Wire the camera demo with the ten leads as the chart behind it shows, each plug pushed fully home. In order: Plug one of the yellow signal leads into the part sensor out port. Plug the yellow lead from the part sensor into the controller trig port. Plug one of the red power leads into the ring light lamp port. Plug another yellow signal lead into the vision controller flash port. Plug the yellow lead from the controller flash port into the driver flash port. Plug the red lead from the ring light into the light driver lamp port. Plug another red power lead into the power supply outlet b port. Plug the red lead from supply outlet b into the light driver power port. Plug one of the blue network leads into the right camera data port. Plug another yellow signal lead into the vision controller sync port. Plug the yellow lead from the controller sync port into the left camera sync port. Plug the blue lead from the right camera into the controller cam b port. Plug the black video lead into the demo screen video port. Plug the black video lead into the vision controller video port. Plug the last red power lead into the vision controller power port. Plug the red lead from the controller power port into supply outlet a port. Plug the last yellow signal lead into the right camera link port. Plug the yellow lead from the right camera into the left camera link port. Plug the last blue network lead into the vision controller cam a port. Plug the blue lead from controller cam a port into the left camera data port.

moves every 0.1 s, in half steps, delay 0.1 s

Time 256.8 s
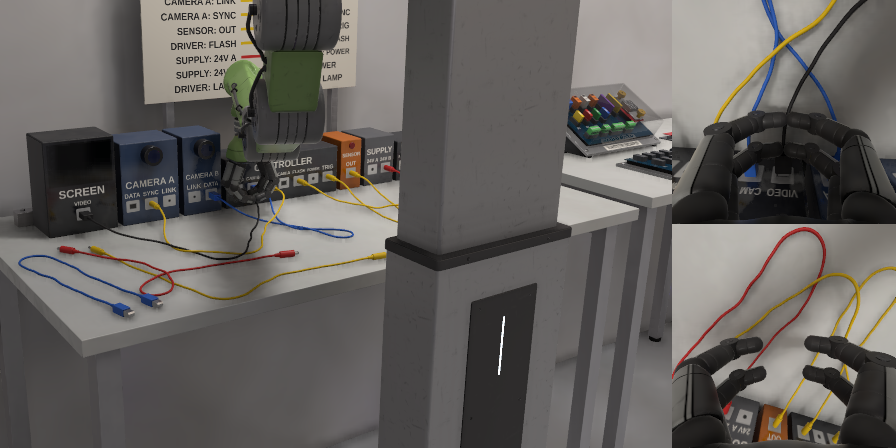C518 R551619723499600500452500412041t518472631i518528630m482528631r482472631e562576649 L458629695503600503419504442000t518509632i518495631m482492631r482508631e474577618

L488494512t500491494i500512492m500510494r500490494
L488494512t500490493i500514491m500512493r500488493
L486492513t500489493i500515490m500513492r500487492
R498500501499500498500 Lt500488492i500516489m500515491r500486491
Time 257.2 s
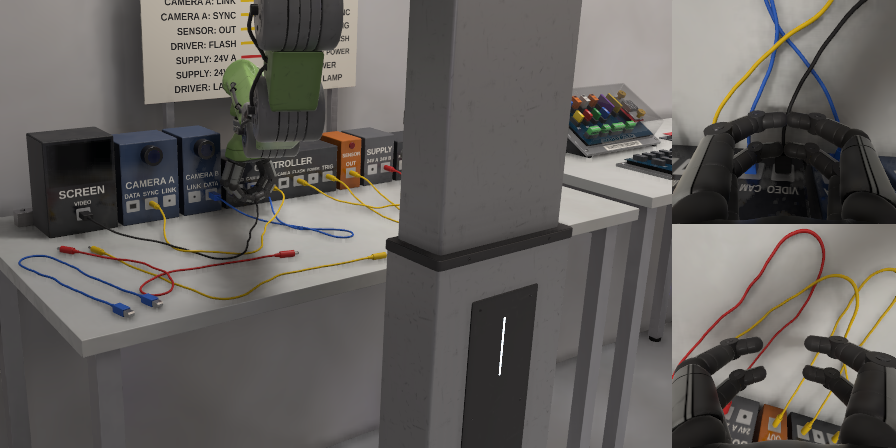C518 R551619723499600500452500412041t518472631i518528630m482528631r482472631e562576649 L457629696503600503419504441000t518509632i518496631m482492631r482508631e473576620

L493496503i500517488m500515490r500485490
L497498499
L500500496501500502500
L502500495
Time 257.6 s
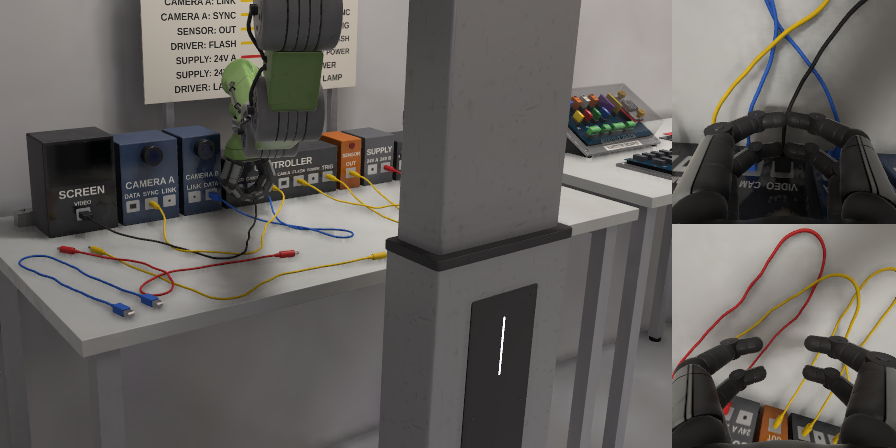C518 R551619724500600500452500412041t518472631i518528630m482528631r482472631e562576650 L456629696503600504419504442000t518509632i518495632m482492631r482508630e473575620

L502500495
hold
Lt500491494i500513492m500511494r500489494
Lt500493495i500509494m500507496r500493496
Li500509494
Lt500499497i500502496m500501498r500500498
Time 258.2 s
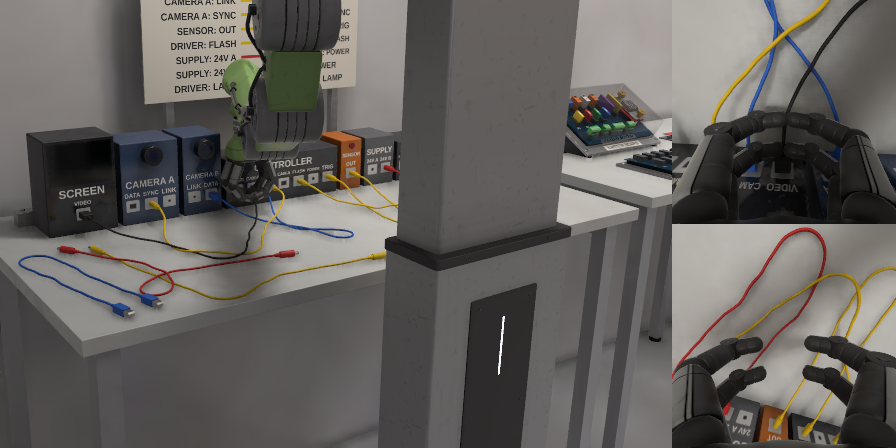C518 R551619724500600500452500412041t518472631i518528630m482528631r482472631e562576650 L457629696502600504419504442000t518509632i518495632m482492631r482508630e473576619

Lt500511501i500488499m500489500r500511500
Lt500518499i500479499m500481500r500519500
Lt500517500i500479500m500482501r500518501
Lm500486500
Li500494500m500494500
